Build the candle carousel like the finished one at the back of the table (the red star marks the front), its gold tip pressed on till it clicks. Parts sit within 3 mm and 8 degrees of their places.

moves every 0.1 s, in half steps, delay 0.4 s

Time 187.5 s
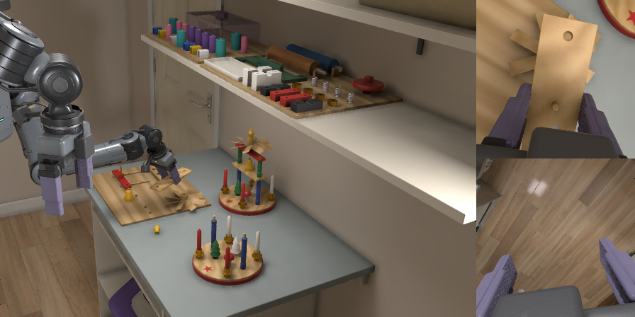C525 R430622464500600500476500403094e373551516 L452733707533590527574493433053e354698654

L535488442502536504500
L535488442502536504500
L535488442503536506500
L534488444502536507500
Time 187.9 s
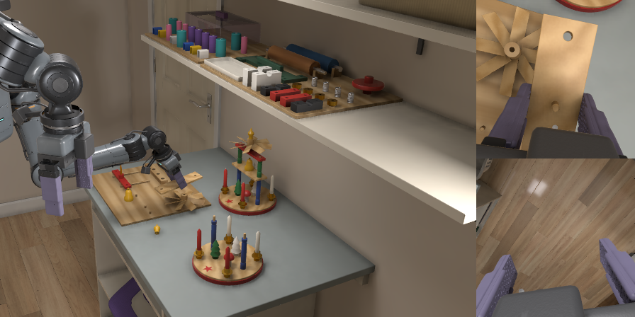C525 R430622464500600500476500403094e373551516 L460730694539590519552496414053e357698650

L531488447502536507500
L532488443502536507500
L532488443502536507500
L532488445500536508500
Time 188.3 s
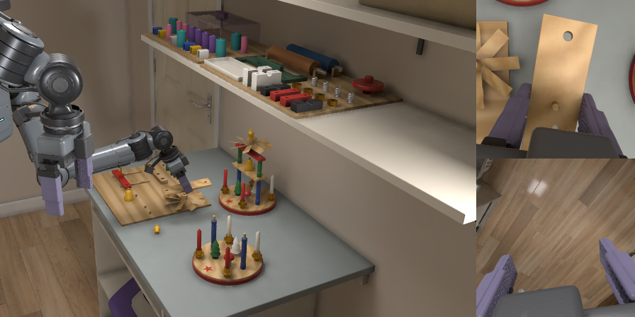C525 R430622464500600500476500403094e373551516 L468728681540591510526499403053e363698646

L532488445500536508500
L531488444502538507500
L531488444500538506500
L532490445502536504500
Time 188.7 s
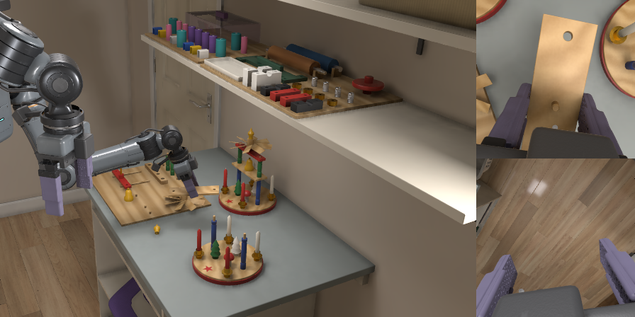C525 R430622464500600500476500403094e373551516 L476725669536593501498501400053e372696643

L532490445500536503500
L534488441500536503500
L539488432501536501500
L547492424500536500500
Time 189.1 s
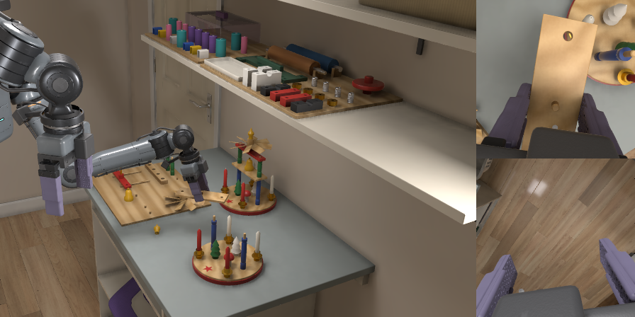C525 R430622464500600500476500403094e373551516 L483723657529595492469501405053e381692639

L551494417499532499500
L550498418499524499500
L546506428497516500500
L534512447497508500500
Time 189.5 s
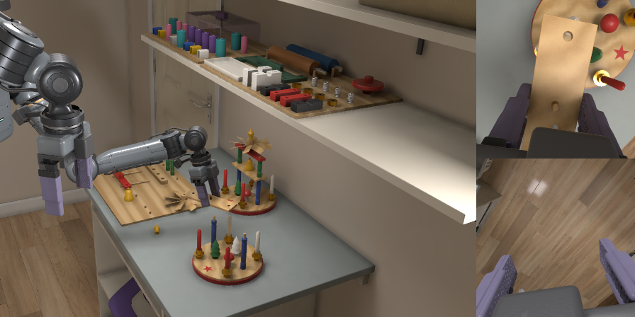C525 R430622464500600500476500403094e373551516 L489720645525596486447501415053e391687636

L522514465
L508510483
hold
hold
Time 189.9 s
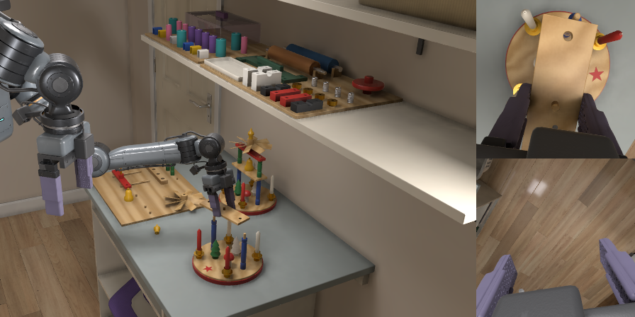C525 R430622464500600500476500403094e373551516 L502720625520596479429500430053e401679634

hold
L500514500500502500500
L500526497
L500524497500502500500
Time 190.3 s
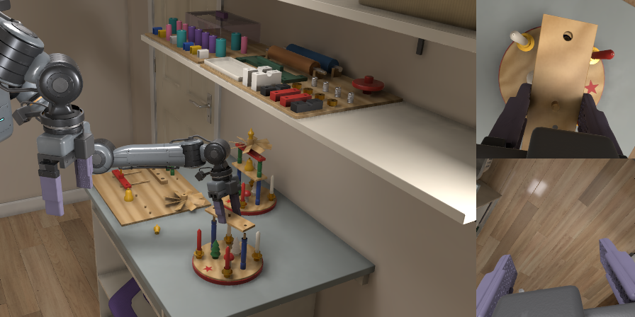C525 R430622464500600500476500403094e373551516 L505722621521596479428500431053e403676633

L500516500
L501512501
L500514500
L500514500
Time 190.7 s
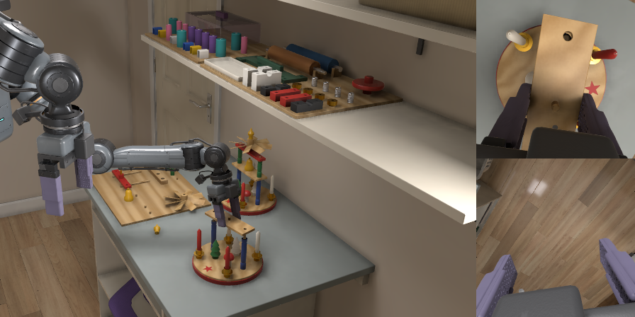C525 R430622464500600500476500403094e373551516 L504726620520596479427500431053e403677634

L500514500
L500512500
L499512501
hold
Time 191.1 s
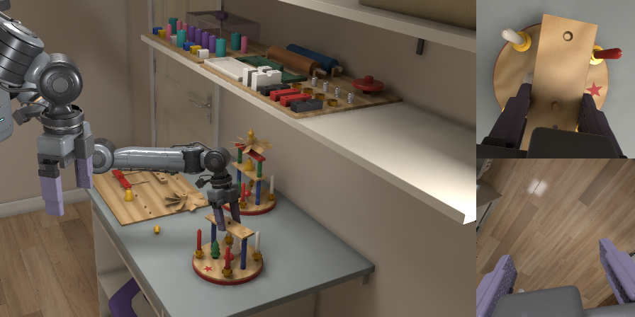C525 R430622464500600500476500403094e373551516 L504729620520596478427500432053e403677634

L500502500
hold
hold
L500502500500500500513
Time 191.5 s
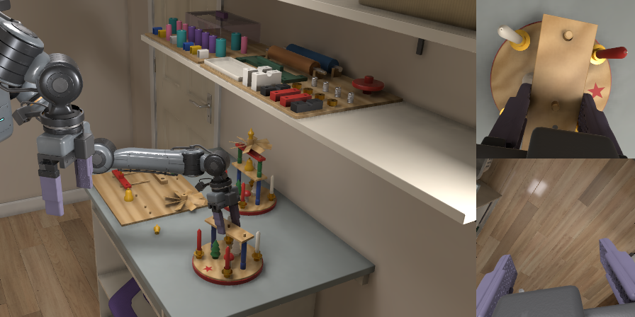C525 R430622464500600500476500403094e373551516 L504732620520596478427500432054e403677635

hold
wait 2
L500500500
hold
L500496500
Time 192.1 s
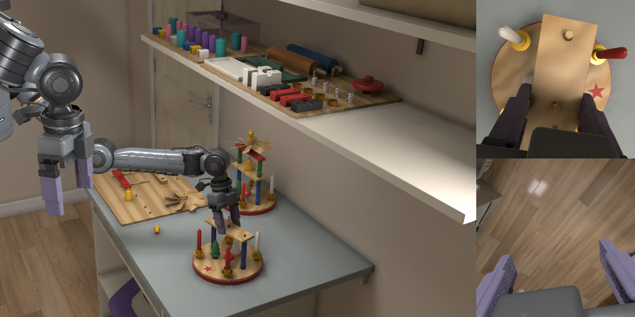C525 R430622464500600500476500403094e373551516 L504732620520596478427500432055e403677635

L500480500
L500462500500500500474
L495454506
L484456517500498500500
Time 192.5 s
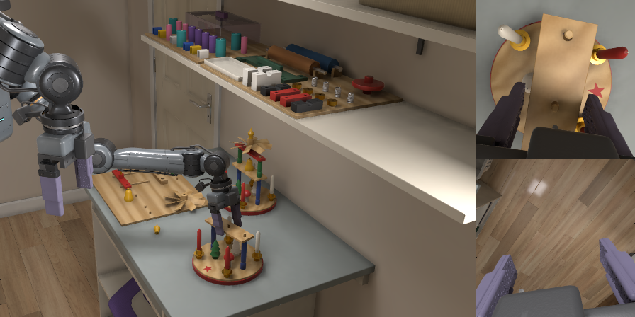C525 R430622464500600500476500403094e373551516 L504732620520596478427500432066e403677635

L463470539500490500500
L445486558503484500500
L437500567501476501500
L441506565501468501500
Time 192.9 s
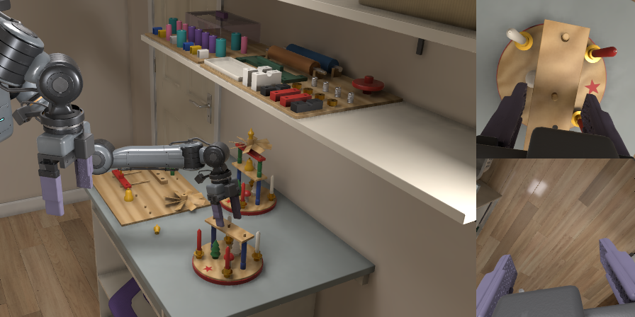C525 R431622464500600500476500403094e373551516 L503723621521595479427500432055e403677634

L448510558501464501500
L452512554500464503500
L456510549499464501500
L457510548500464500500
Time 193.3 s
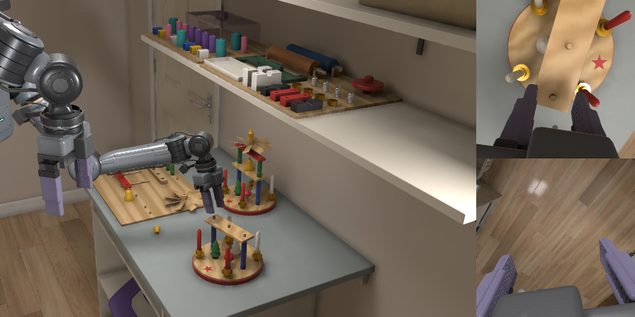C525 R430622464500600500476500403094e373551516 L492721634524596483439501421040e393685633

L457512548500464500500
L457512548500464500500
L457512548500464500500
L457512548500464500500
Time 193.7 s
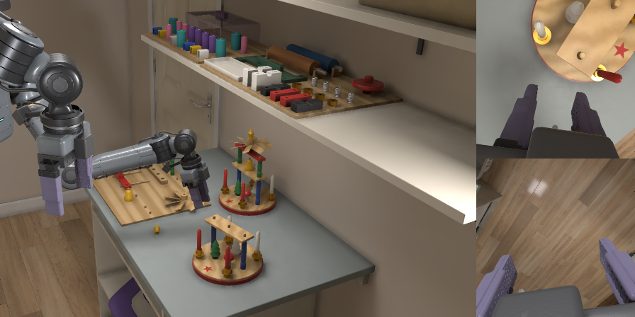C525 R430622464500600500476500403094e373551516 L481723646527596490463500407040e381691636

L457510548500464500500
L459510546501464499500
L459512546500464497500
L456512546500464497500
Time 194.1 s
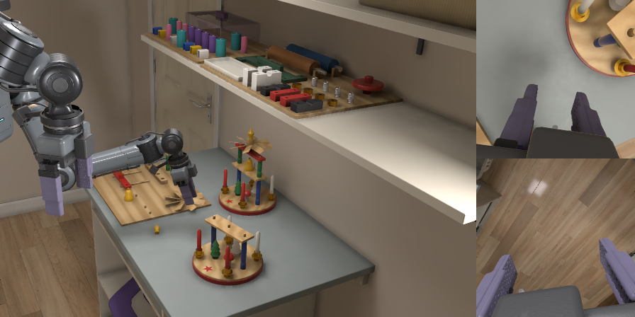C525 R430622464500600500476500403094e373551516 L471726656529596497490500400040e371696640

L457510548501464499500
L456510549501464499500
L457510548500464497500
L456512546500464497500
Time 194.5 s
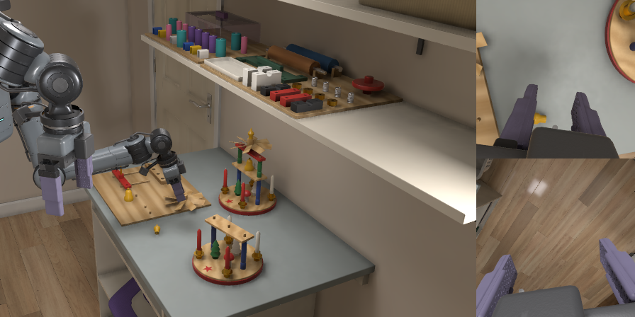C525 R430622464500600500476500403094e373551516 L462728667530595505518500402040e361698646

L456512546501466496500
L456510549501464496500
L456510549503464497500
L457510548503464497500
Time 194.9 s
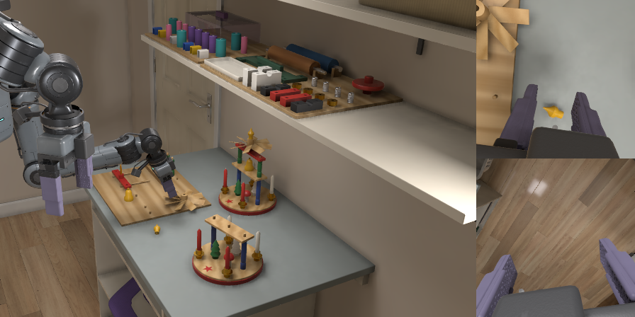C525 R430622464500600500476500403094e373551516 L452730678529595514545500411040e351699652

L455512548501464496500
L455512548501464496500
L456512546504464496500
L455510548504466496500
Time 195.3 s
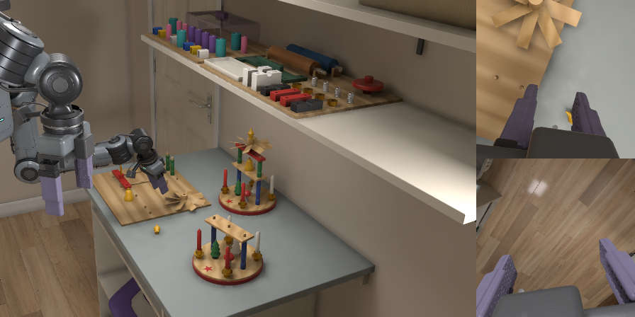C525 R430622464500600500476500403094e373551516 L442733688526594523568499426040e342698658

L453512549504466496500
L452514548503464497500
L445518558504464498500
L438522565504466498500
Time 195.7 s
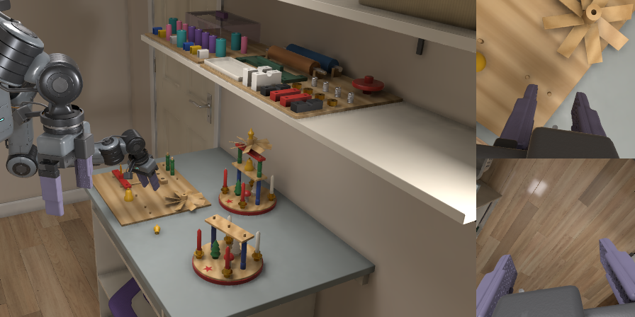C525 R430622464500600500476500403094e373551516 L433735698523593531584498445040e334696664

L438526563504474501500
L443528554504482504500
L457524542504490504500
L474516528502496504500
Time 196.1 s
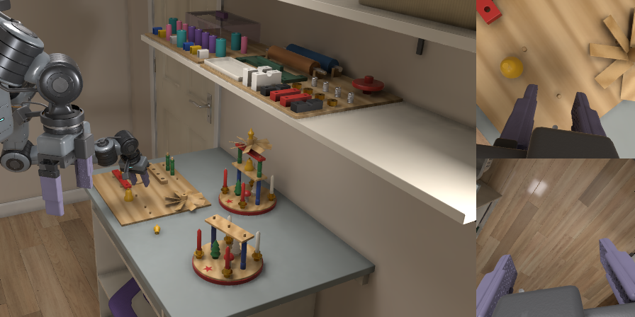C525 R430622464500600500476500403094e373551516 L420739711514591539596496473040e327693669

L488510513
hold
hold
hold
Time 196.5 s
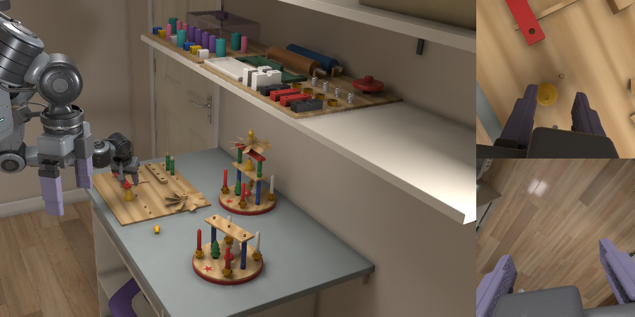C525 R430622464500600500476500403094e373551516 L409744722507590543599499485040e323693666

L500514500
L499530499
L499538499
L499536501
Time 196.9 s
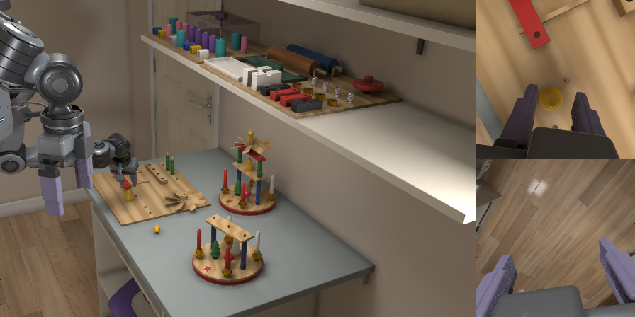C525 R430622464500600500476500403094e373551516 L408745723506590543599500485040e323693665

L500530500
L499522499
L500512500
hold
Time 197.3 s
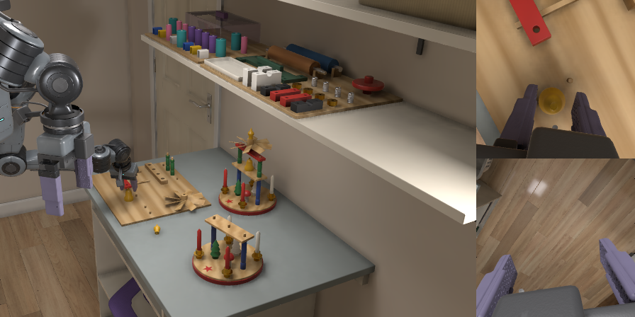C525 R430622464500600500476500403094e373551516 L408752723506590543599500485040e324694662

hold
L500498500500500500480
hold
hold
